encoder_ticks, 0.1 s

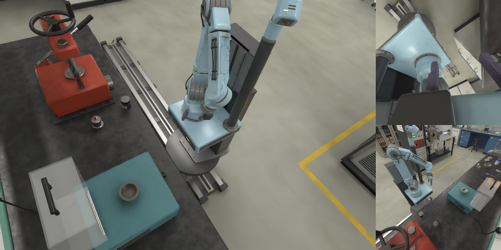R joints -53 -12 13 143 -31 67 -16, 176 169 127, 16 -21 -96, 93 -30 22, 72. Torso joints 431. Base. Camera 595 599 923, -36 -44 -82, -84 53 9
1448,1917,2194,3672,1694,2805,1867,72,431,0,0,2048

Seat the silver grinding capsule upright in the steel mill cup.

1552,1919,2141,3686,1630,2811,2005,72,431,0,0,2048
